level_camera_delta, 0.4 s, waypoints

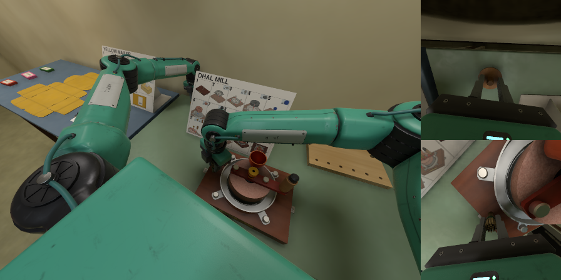R 15 470 268, -1 100 0, 59 0 -81, 22. L -99 521 764, 0 100 0, 83 0 -56, 30. Base. Camera 546, 0 77 64, 100 0 0

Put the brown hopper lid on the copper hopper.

R500500500501500499541 L500500500500500500470 B500500500
